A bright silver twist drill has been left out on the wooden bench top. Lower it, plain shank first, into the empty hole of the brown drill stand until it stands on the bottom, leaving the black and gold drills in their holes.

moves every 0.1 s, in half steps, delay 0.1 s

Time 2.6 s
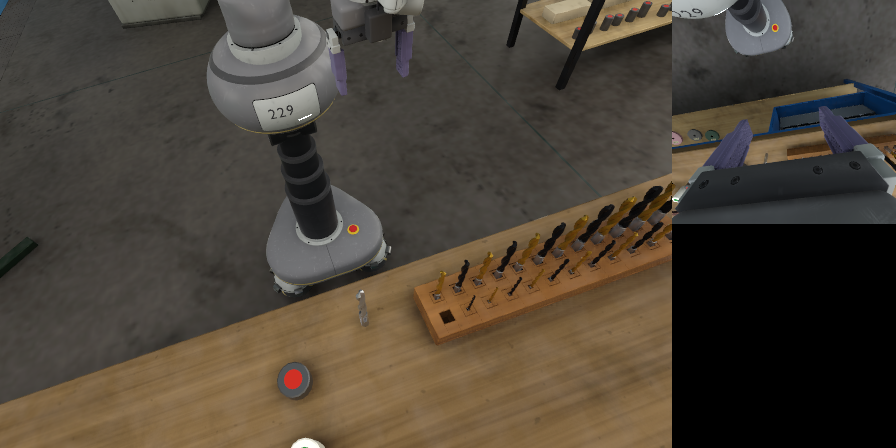C555 R503588381500600500595500530094e464467423

hold
R497502488496500498500
R496506470492500497494
R490510443484500495500
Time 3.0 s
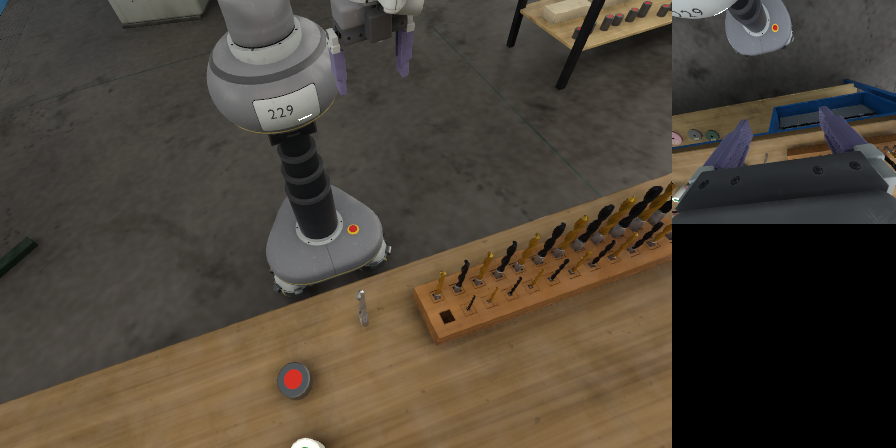C555 R503588380500600499595500530094e464468423

R486516413476500494489
R480520387467500490500
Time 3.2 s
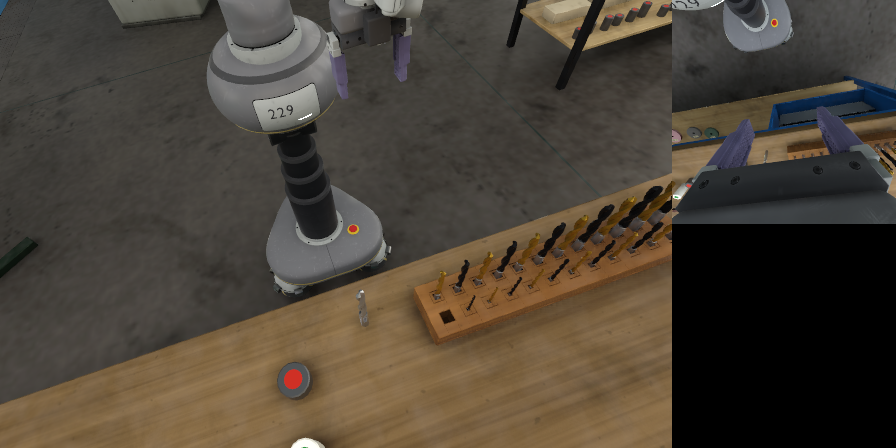C555 R503589376502600496595500530083e464468421

R477524367463500488495
R474526355459500487500
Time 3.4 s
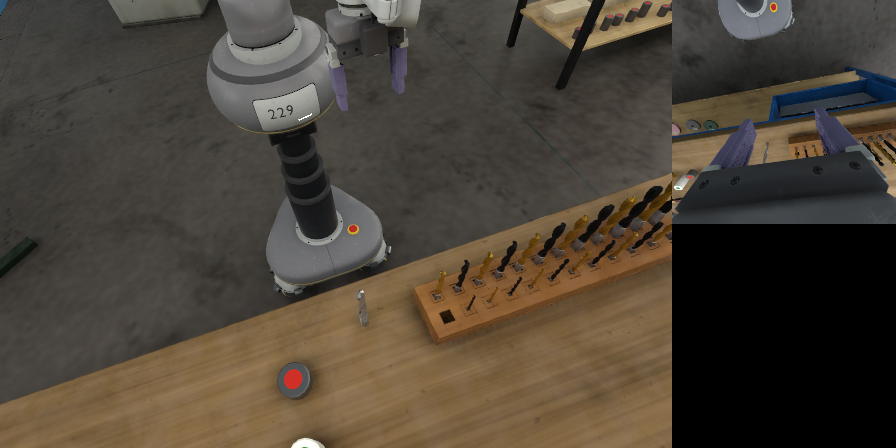C555 R502590370503599490595500530083e465469420

R474526349457500487495
R474526347457500487500
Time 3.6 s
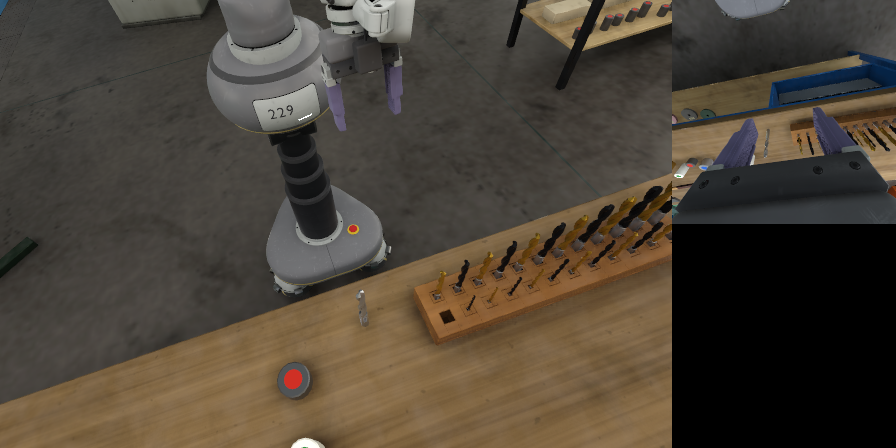C555 R500592360507598480595500530078e466470416

R474524349461500489495
R472524352469500490500
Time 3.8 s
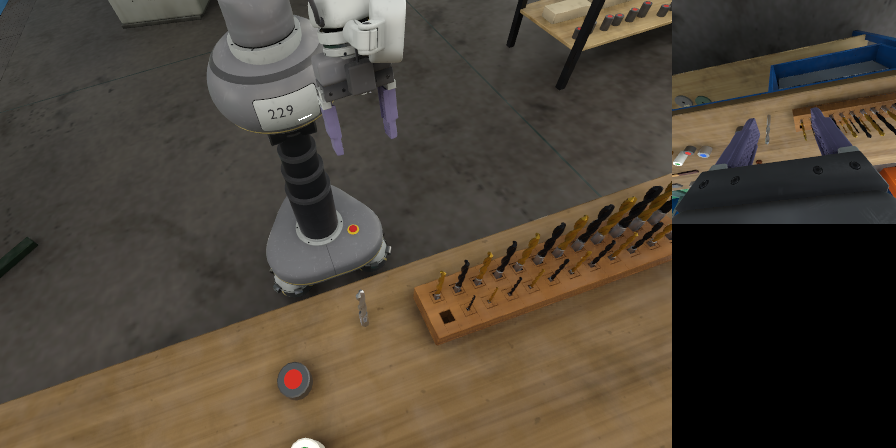C555 R498595345511594468595500530068e467474409

R472526352478500493493
R472532354484500495500
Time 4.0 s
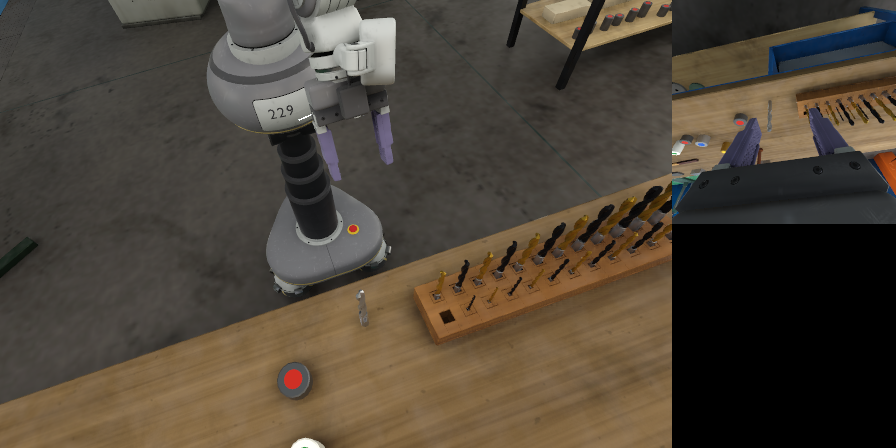C555 R496596335513591461595500530061e467477403

R474538355486500497497
R481548367488500497500
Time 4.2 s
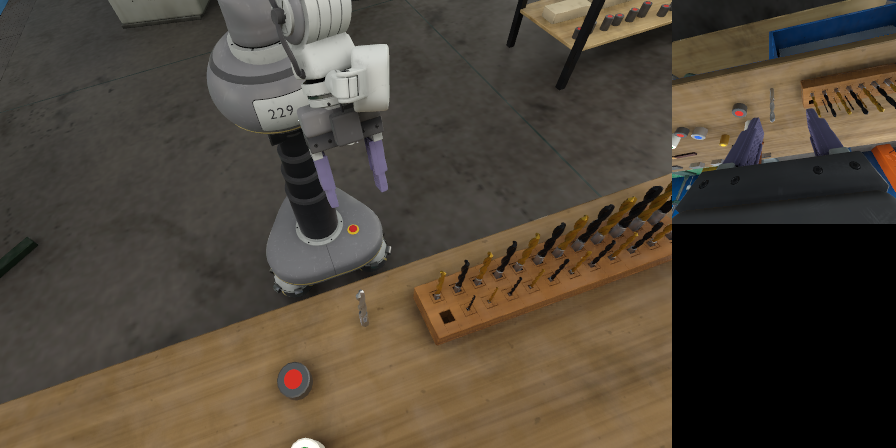C555 R494599324514589457595500530058e466481396

R488558385490500497500
R496560410
